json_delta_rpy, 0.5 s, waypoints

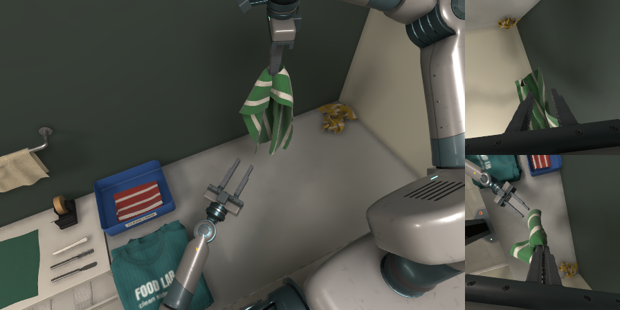R 591 -75 661, 12 -5 -99, 91 -39 14, 3. L 560 30 320, 54 -81 22, 81 58 13, 40. Base. Camera 54 279 1119, 56 -23 -79, -42 -91 -4

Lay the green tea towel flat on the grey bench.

{"right": {"position": {"x": -2.8, "y": 3.2, "z": 37.6}, "rotation": {"roll": 0.0, "pitch": -0.1, "yaw": -12.0}, "grip": 0.04}, "left": {"position": {"x": 15.7, "y": -24.5, "z": -12.7}, "rotation": {"roll": -0.6, "pitch": -4.3, "yaw": 5.7}}}
